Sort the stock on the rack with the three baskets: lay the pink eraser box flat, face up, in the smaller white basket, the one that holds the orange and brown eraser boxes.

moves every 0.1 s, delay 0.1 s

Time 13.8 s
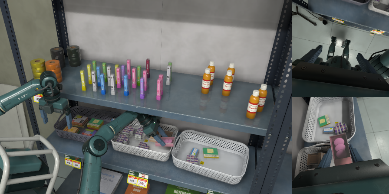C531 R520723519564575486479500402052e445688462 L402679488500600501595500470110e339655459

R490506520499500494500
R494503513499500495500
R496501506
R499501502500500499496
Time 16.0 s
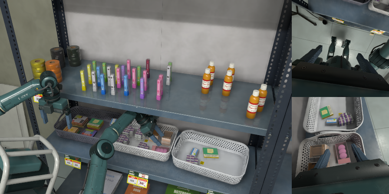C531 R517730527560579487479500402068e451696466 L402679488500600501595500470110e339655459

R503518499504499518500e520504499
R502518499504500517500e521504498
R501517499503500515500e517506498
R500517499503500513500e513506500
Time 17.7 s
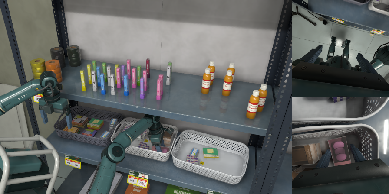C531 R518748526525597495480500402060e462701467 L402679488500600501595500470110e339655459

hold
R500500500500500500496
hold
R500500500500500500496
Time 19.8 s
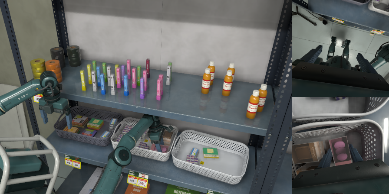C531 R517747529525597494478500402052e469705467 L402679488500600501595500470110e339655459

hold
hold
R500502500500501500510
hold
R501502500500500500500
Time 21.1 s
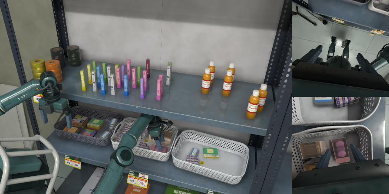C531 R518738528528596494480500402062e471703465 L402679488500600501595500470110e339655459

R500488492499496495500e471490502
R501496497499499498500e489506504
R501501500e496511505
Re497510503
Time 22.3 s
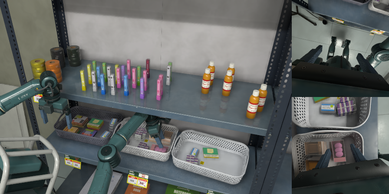C531 R518732525536593495486500401062e458706469 L402679488500600501595500470110e339655459

R501493494500495494540e480513506
R502486487499491489540
R502483483499489487536
R503484481499490486500e470528505
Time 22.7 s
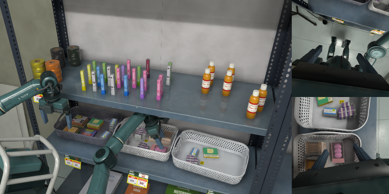C531 R518729523544590497493500400083e451712471 L402679488500600501595500470110e339655459

R505485480500491486500e484543504
R505485480500492486500e494546502 Le499500500
R509487478500497488500e502534500
R513492477500504491500e510523500
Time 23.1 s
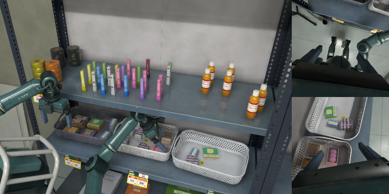C531 R520723514561579505507501400110e442726472 L402679488500600501595500470110e339655459

R516497480500511496500
R517501484500515500500
R515500487500515502500
R512500489500513502500
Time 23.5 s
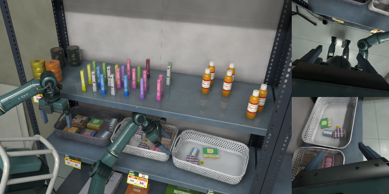C531 R526721506566575497495501400110e447732472 L402679488500600501595500470110e339655459

R509500491500509501500
R506499493500506500500
R503499496
R501500499500501500500
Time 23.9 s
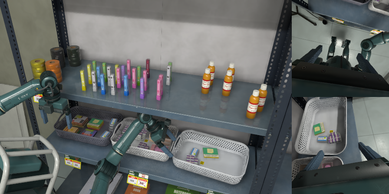C531 R530721502564576487480500402110e452729472 L402679488500600501595500470110e339655459

hold
hold
hold
hold
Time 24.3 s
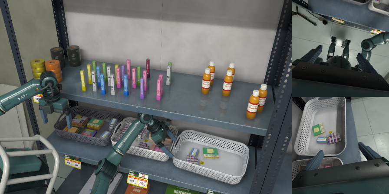C531 R531721502564576487479500402110e452729472 L402679488500600501595500470110e339655459

hold
hold
hold
hold
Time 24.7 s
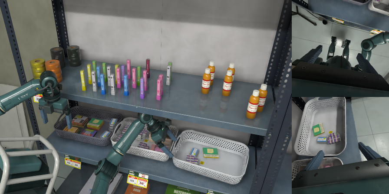C531 R531721502564576487479500402110e452729472 L402679488500600501595500470110e339655459

done
